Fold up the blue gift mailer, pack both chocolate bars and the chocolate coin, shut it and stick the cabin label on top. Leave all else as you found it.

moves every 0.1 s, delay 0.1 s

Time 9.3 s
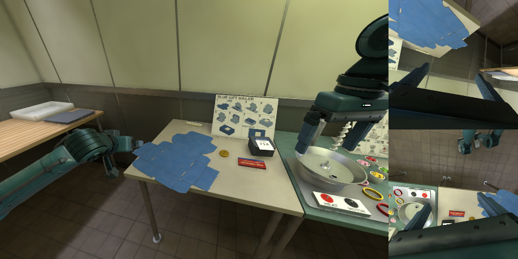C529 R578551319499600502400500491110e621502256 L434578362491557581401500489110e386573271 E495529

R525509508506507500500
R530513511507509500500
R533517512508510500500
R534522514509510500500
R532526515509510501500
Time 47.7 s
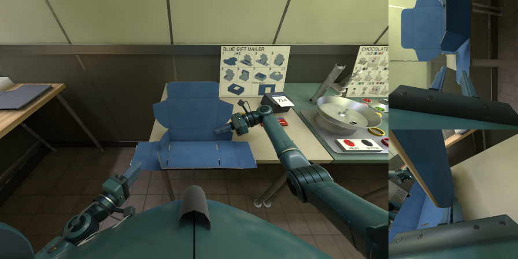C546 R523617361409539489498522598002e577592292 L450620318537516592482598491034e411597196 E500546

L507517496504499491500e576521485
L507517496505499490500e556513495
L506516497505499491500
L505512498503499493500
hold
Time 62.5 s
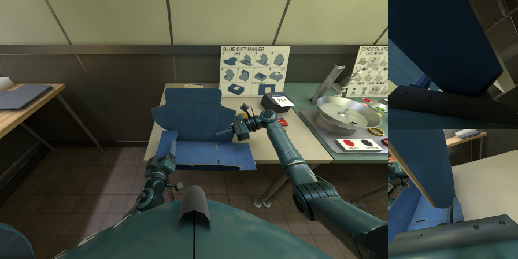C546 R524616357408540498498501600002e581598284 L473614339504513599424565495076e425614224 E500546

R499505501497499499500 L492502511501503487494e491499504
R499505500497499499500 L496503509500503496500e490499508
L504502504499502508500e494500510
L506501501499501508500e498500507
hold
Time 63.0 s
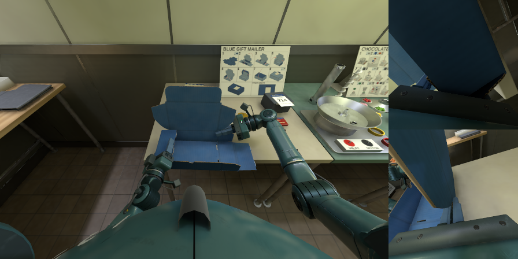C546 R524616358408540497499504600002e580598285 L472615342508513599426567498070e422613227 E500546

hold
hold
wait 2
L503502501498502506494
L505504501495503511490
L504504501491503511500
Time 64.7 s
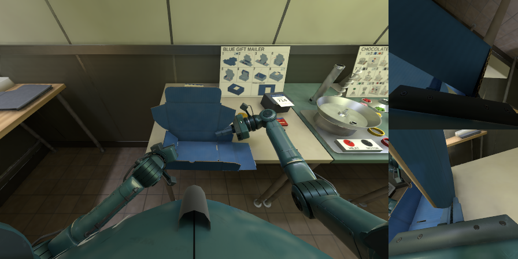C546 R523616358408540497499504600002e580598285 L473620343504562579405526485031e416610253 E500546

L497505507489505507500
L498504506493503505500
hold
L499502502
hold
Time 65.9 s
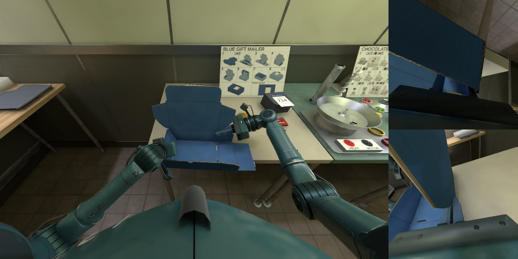C546 R523616358408540499500504600002e580598284 L472621344504571571402518488032e416608260 E500546

L500509509489508508500
L500508509489508508503
L500508508489508508500
L499508508490508507490
L497505505493505504500
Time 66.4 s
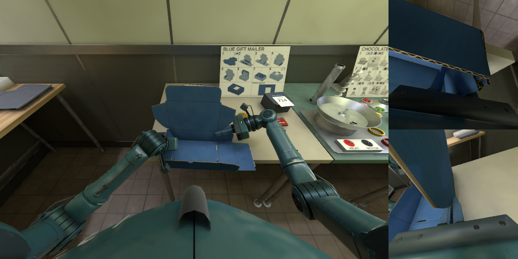C546 R523616358408540499500504600002e580598284 L473625348503584555400503501035e418604271 E500546

L495502503497502502479
L494500501
L495499501501499500492
L496499501501499500494
L497499501501500500495
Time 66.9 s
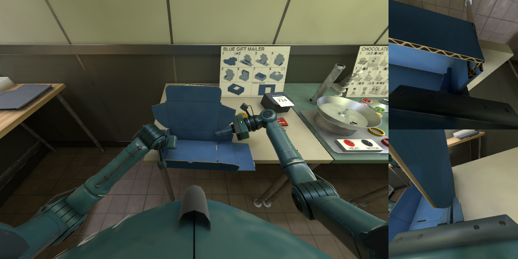C546 R523616358408539499500504600002e580598284 L471626349502586551400500504009e417603272 E500546

L497499501
hold
hold
L499503501501499499507
L500507501
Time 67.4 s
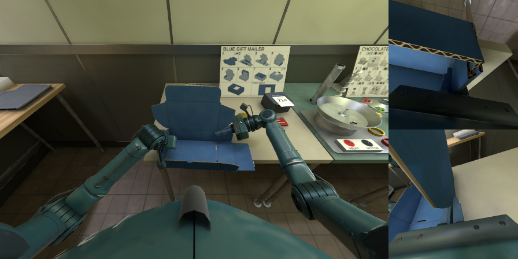C546 R523616358408539499500504600002e580598284 L470626349502586551400500504008e417603272 E500546

L500510501
L500513500500499500507
L500517500
L500519500
L500519500499500500507
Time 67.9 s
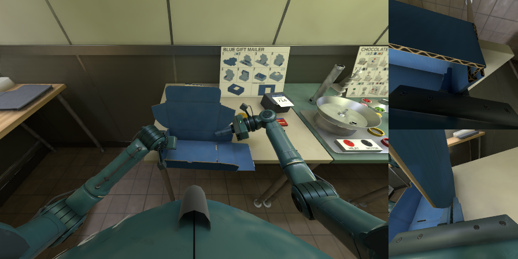C546 R523617358408540499501504600003e580598284 L471627350503586552400501504009e417604272 E500546

hold
hold
hold
L500519500
L500521500
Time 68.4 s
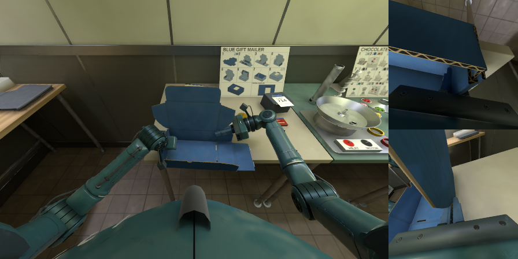C546 R523616358408540499501504600003e580598285 L470627350503586551400501504009e417604272 E500546

L500522500
hold
hold
hold
L500523501
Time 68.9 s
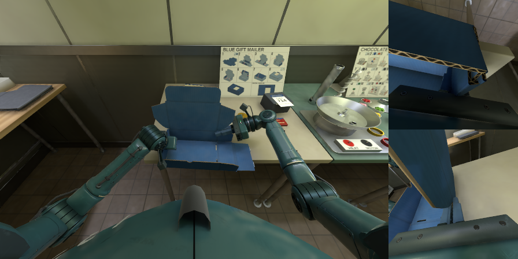C546 R523616358408540499501504600003e580598285 L470628350503586550400501504010e418604272 E500546

L500524501
L500525501
hold
R501501501
hold
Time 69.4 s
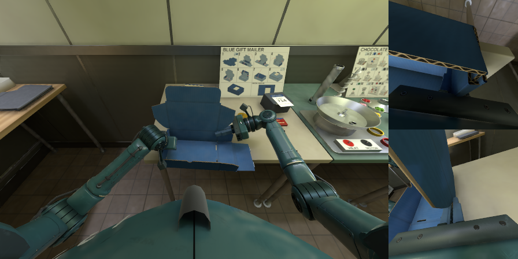C546 R523616358408540499501504600003e580599285 L470628350503587550400501504010e418604272 E500546

L499522501502500500490
L499512501
L500502501502499500500
R502501503500497500500 L501500500502497501500
R503501505500495500500 L502499499502496500500
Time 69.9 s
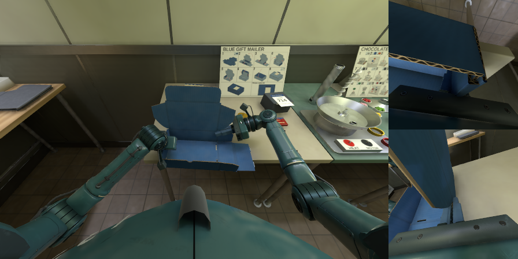C546 R523616358408540499500504600003e580598285 L471628349502587550400501503009e418604271 E500546

R502501505500494500500 L502499498502495500500
R502501505500494499540 L502500498502495500500
R502501503499496499540
R501500501500498500540
R499500500500500500534
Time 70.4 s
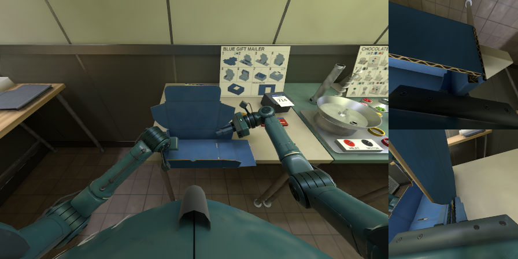C546 R524616360409540491492504600020e579594290 L472627348499586551400501497009e420605271 E500546

R499500500500500500500
hold
hold
hold
hold
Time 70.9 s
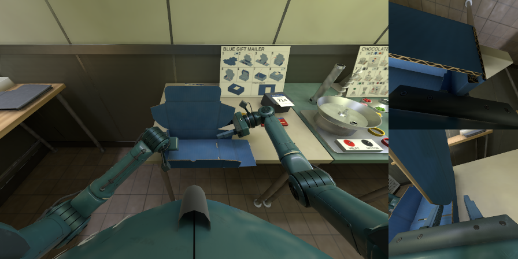C546 R524616360409540491492504600050e579594290 L472628348499586551400501497009e420605271 E500546

hold
R520491502
R538484503501501498500
R540486502505503490500
R527495500508505483500
R518501498510506479500
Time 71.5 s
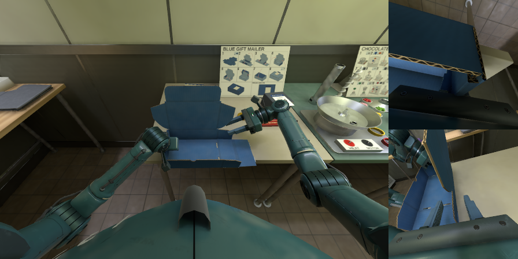C546 R538611361415552498497498600050e588592287 L472628348499586551400501497009e420605271 E500546

R513504497511506478500
R510505498511506478500
R508507498510506479500
R506511497510507479500
R502515497510506480500
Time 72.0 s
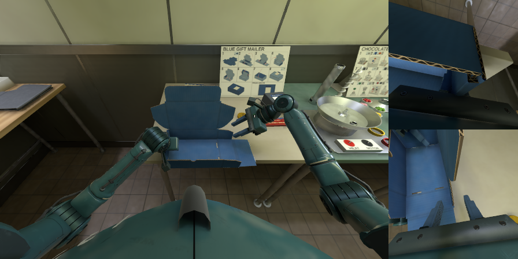C546 R543615360443579521503477597050e596593280 L472628348499586551400501497009e420605271 E500546

R492520498507504487500
R485522497503501494500
R487515487500500498500
R493505477498500500500
R494500473497500500500
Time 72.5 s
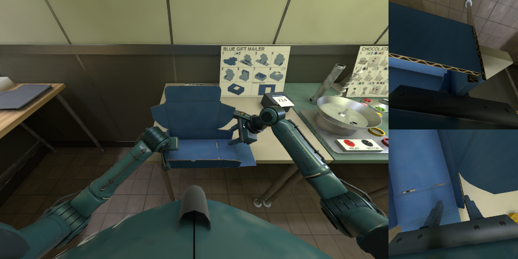C546 R539623354454585527503471596050e596597274 L472628348499586551400501497009e420605271 E500546

R490499474497499500500
R483499476497499500500
R479499479
R476499486
R473499492
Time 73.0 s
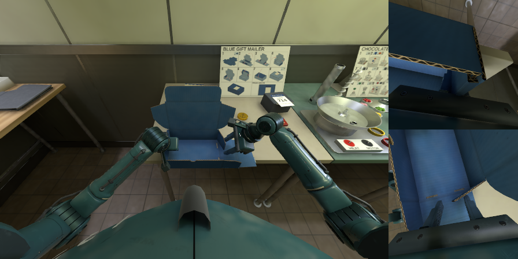C546 R530622342454586524503475597050e595600270 L471628348499586551400501497009e420605271 E500546

R473500500e486502511
R474500505
R484500505
hold
R500500500
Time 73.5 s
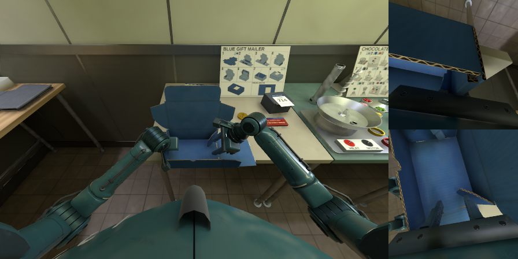C546 R520622343454586524503475597050e589601274 L472627348499586551400501497009e420605271 E500546

hold
R501497499
R508478497
R516459494500499500494
R519459489500496499500
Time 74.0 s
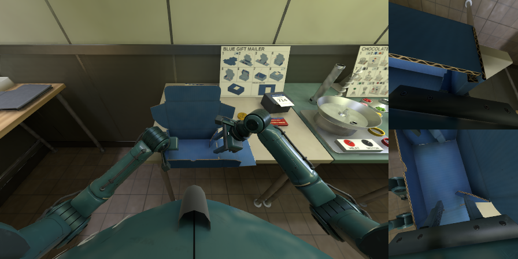C546 R524613342454585523502475597048e591599276 L472627348499586551400501497009e420605271 E500546

R518471483500492497481
R519486474501487495500
R521496466502483494479
R521501462502480494500
R521503462501479493480
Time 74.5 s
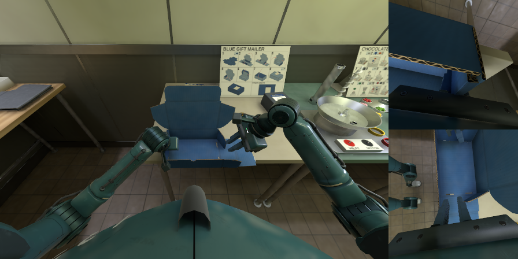C546 R534605327456589515476473593014e603594271 L472627348499586551400501497009e420605271 E500546

R519509465501481493500
R515517471501484494500
R507529482500489497500
R500539494500495499500
R496538504
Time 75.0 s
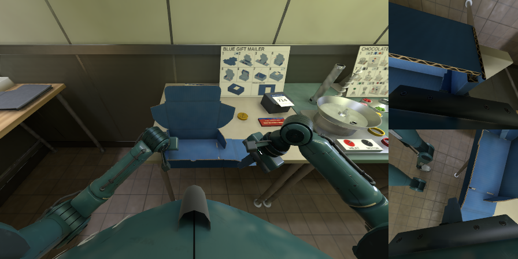C546 R540617315461592506453474584000e610593260 L472627348499586551400501497009e420605271 E500546

R496529510500499500500
R497515520501494499500
R498504528502489499500
R493500532503485499500
R486500529504482499500
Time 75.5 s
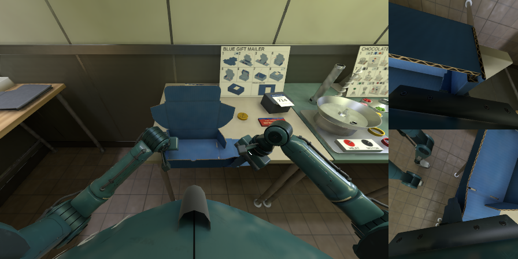C546 R538625326461592503440473575000e604595268 L471627348499586551400501496009e420605271 E500546

R478500522504481499500
R472500514504482499500
R468500504504483500500
R469500496504484500500
R481500495502490500500
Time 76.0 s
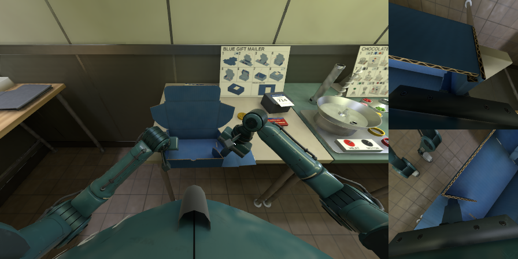C546 R523625331463593497419469549000e593595280 L472627348499586551400501497009e420605271 E500546

hold
hold
hold
R500500500
R501496501
R509477503
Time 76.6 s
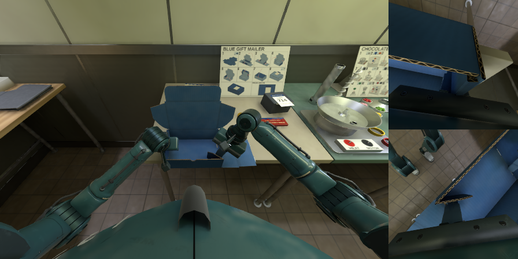C546 R522624331463593496417469547000e593595281 L472627348499586551400501497009e420605271 E500546

R518457506501501500510
R522457504506503502507
R523469499512507505510
R521485494517510508500
R520495492521512509507
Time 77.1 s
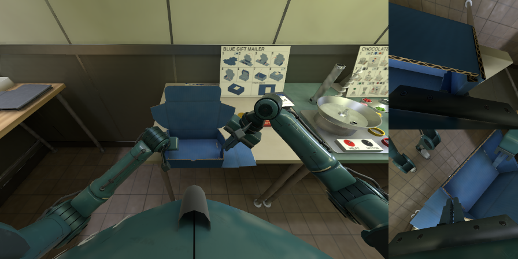C546 R532607332458590510423458548010e604591275 L472627348499586551400501497009e420605271 E500546

R518501491522512509500
R518502491523513509506
R517502491523513509500
R517502491523513509505
R516503491522512510500
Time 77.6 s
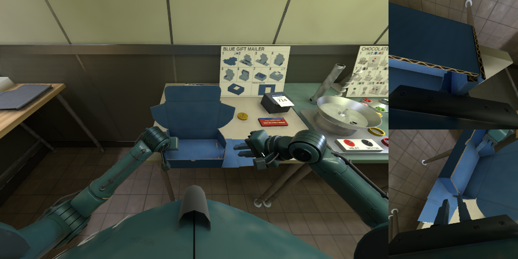C546 R542607327452568555444428540025e617592240 L472627348499586551400501497009e420605271 E500546

R515505490522512511505
R514509491522512511500
R512513491521512512503
R506521491519510515500
R499529492517508518500
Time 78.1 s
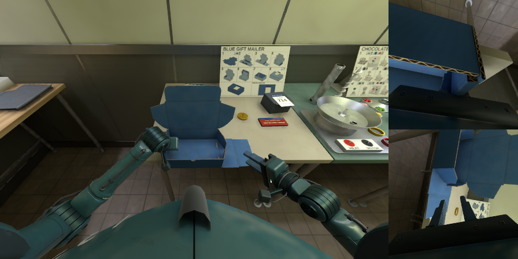C546 R549612322457530585469407517034e605594207 L472627348499586551400501497009e420605271 E500546

R490539493515505522500
R485544493512502523500
R489529495507500515500
R496509498
hold
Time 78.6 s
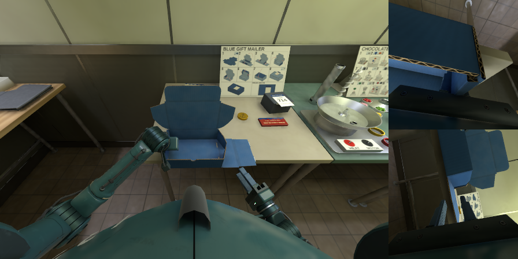C546 R544629319457498590501400498034e600599209 L472627348499586551400501497009e420605271 E500546

hold
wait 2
R500500501
R501500502
hold
hold
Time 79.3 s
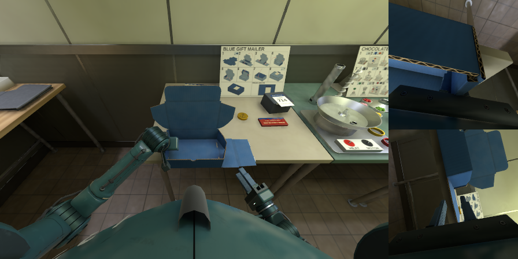C546 R544629319457498590501400499034e600599209 L472627348499586551400501497009e420605271 E500546

hold
R496501509
R492502519
R491502524
R492502521499500500500
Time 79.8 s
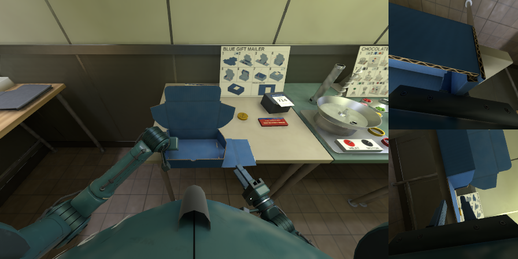C546 R542629326457498590501400498034e598602214 L472627348499586551400501497009e420605271 E500546

R495501513
hold
hold
R500500500500500500467
hold
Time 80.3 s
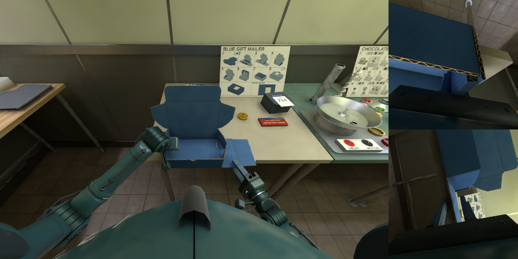C546 R540630329457499590501400499028e597604217 L472627348499586551400501497009e420605271 E500546

hold
hold
hold
hold
hold
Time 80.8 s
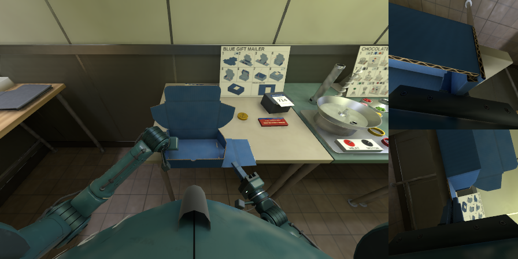C546 R540630329457499590501400499002e597604217 L472627348499586550400501497009e420605271 E500546

hold
L500500500501500500526
hold
L501501500
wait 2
L500502500
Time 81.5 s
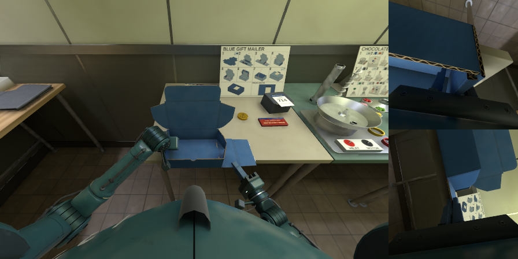C546 R540630329457499590501400499002e597604217 L472627348499586551400501497035e420605271 E500546

L500488496
L500464490e499493511
L501446487e501490518
L501443486500499500500e507489521
L507452487499495497503e518492521
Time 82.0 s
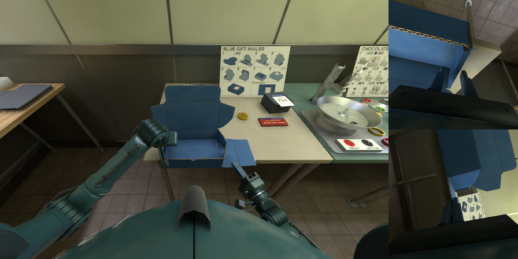C546 R540629329457499590501400499002e597604216 L472611343499586551400501497035e421601277 E500546

L519465488498488492500e521491522
L528480490497482488505e513484526
L532491492496479485500e510483524
L533499493495478484503e514490516
L535501493495478483500e521496510
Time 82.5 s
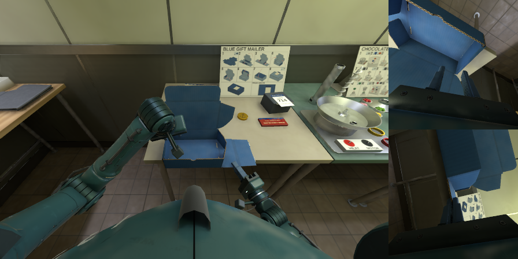C546 R540630329457499590501400499002e597604217 L484598338502588547407518469044e429595288 E500546

L536500493495478483500e525500505
L535500493496478483500e528504500
L535501493496477483505e532507496
L536502494495477484500e535509492
L538502497495477485500e538507491
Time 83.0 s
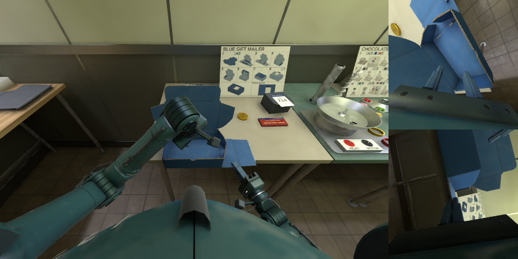C546 R540630329457499590501400499002e597604217 L504598334511590542437539433049e446597288 E500546

L539503501495477486500e539504491
L542506505494476487500e540499493
L545508510492476488500e535489502
L545509512492477489500e527482510
L542510513493479490500e522480511
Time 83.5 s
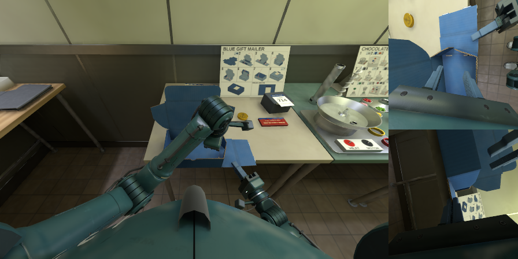C546 R540630329457499590501400499002e596604216 L526601337515592537482539410049e465594288 E500546

L533518512494483492500e516487506
L519530510497490495500e506499498
L506537508499496497500
L495535506500499499500
L486526504
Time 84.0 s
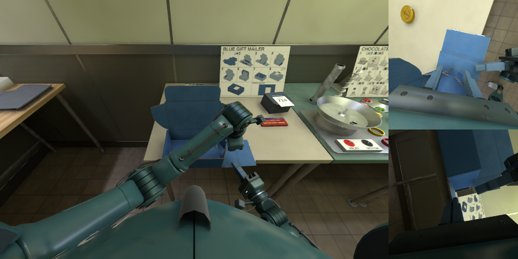C546 R540630329457499590501400499002e596604217 L538615342516593533507532406049e468593287 E500546

L477513502500500500503
L478506502
L488500501
hold
hold
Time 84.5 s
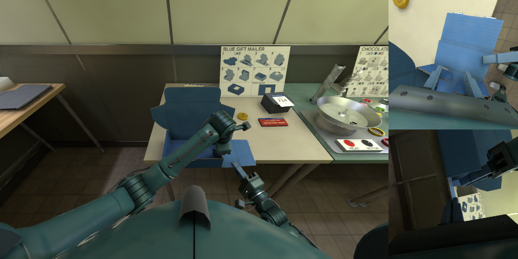C546 R540630329457499590501400499002e597604217 L530620343517593533507533406051e462597286 E500546

hold
hold
R501498500500500493500
R500495500500500486500
R500494500501500484500
R499494500501500484500
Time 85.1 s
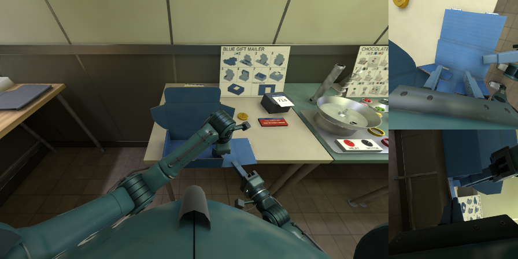C546 R540628329457506590485401499002e595604214 L530620343516593533507532406051e462597286 E500546

R499494500501500483500
R498495499500500483500
R497495499500500484500
R497495500500500483500
R497496500500500483500
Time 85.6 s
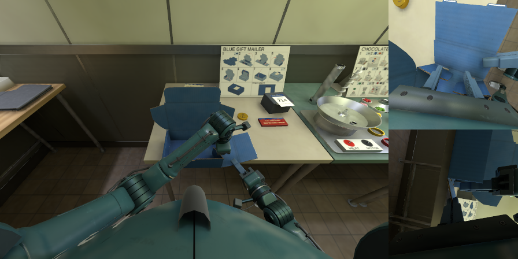C546 R539624329461517590456410498002e590605211 L530620343516593533507533406051e462597286 E500546

R497496500500500483500
R496496500500500483500e492503500
R496497500500500484500e494503501
R498499500500500490500e495502500
hold
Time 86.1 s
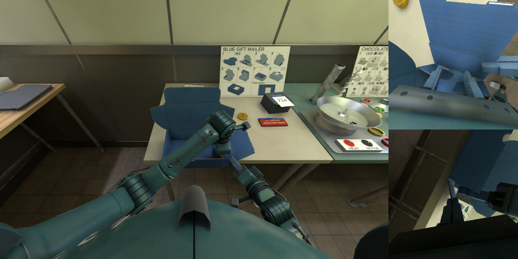C546 R537622329466526590435424497002e585607210 L530620343516593533507532406051e462597286 E500546

hold
L500476494e502495506
L499454488501501501497e505489511
L494452487502505503500e502489512
L486466489504509506500e494492510
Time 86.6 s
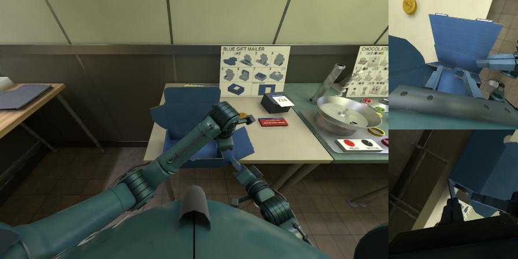C546 R537622329466526591434425497002e585607210 L529606339516593534503534406048e463593289 E500546

L476481492507514510500e481497509
L469491493508519512497e470499508
L465496494509521514500e464500507
L465497494510521514500e462498506
L466498495509520514500
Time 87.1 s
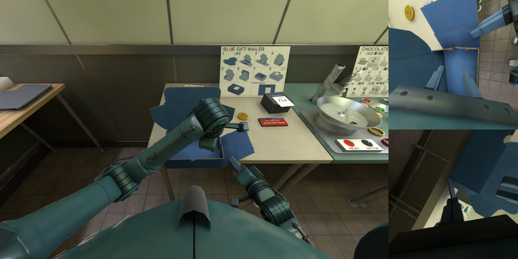C546 R537622329466526590434425497002e585607210 L513600335509589545465545418045e447593293 E500546

L465498495509521514496
L466498496509521515500
L467499497508521515500
L468500499507520516500
L468502501507519516500e461485500
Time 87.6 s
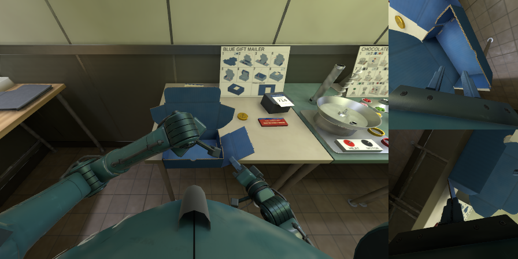C546 R537622329466526590434425497002e585607210 L494599333505583556426540447041e426589293 E500546

L470503503506519517500
L470504505505519518500
L471504505505519518500
L472505506505518518500
L474511507504517518500
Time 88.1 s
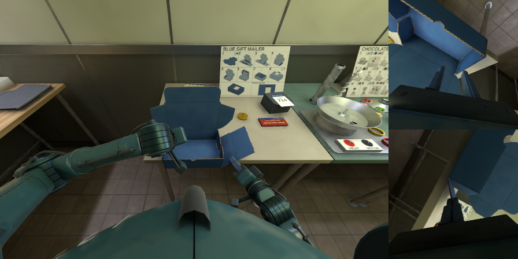C546 R537622329466526591434425497002e585607210 L478601335500577564403515481041e407580291 E500546

L477518508504515516500
L485528509502510510500
L493535510e492504490
L499538510e499508493
L500537508500500500460e501509493
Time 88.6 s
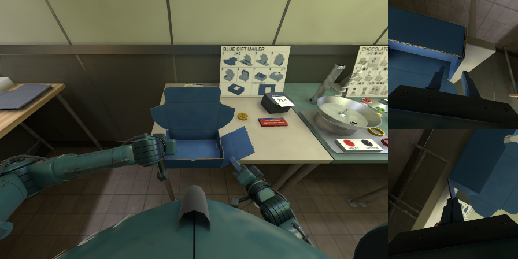C546 R537622329466526590434425497002e585607210 L471616340497575566400500496041e400580285 E500546

L500523505
hold
L501500500
hold
hold
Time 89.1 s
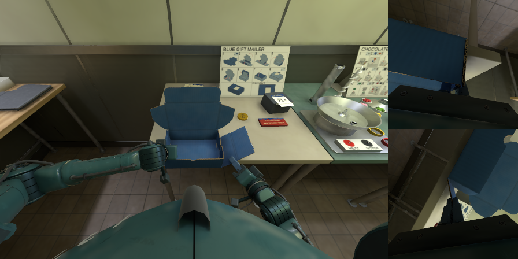C546 R537622329466526591434425497002e585607210 L471622342497575566400500496009e400582284 E500546

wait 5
L501499500
hold
hold
hold
R497500500500500492500
R495499500500499485500
R494498500499499482500
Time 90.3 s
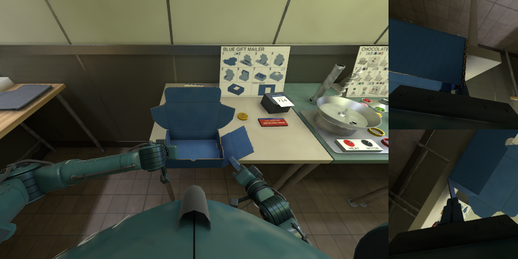C546 R537621329469529591427432497002e583608210 L471622341497575566400500496009e400582284 E500546

R494499500499500481500
R493499500499500481500
R493500500499499482500 L500500500
R493501500499499482500
R494501500499499484514
